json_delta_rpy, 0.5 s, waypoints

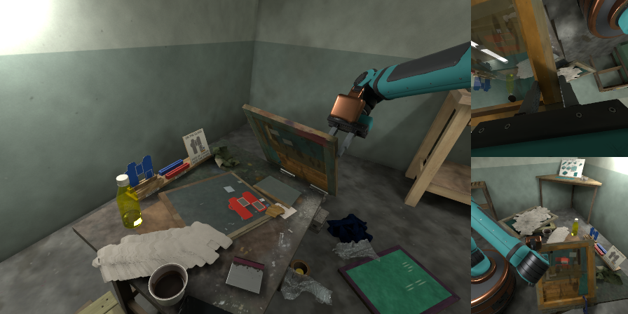R 579 -297 265, 2 72 -69, -100 3 0, 34. Camera 395 325 569, 57 -64 -52, -72 -69 6

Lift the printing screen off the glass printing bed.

{"arm": {"position": {"x": -2.7, "y": -1.9, "z": -0.8}, "rotation": {"roll": -0.4, "pitch": 0.1, "yaw": 0.0}, "grip": 0.56}}
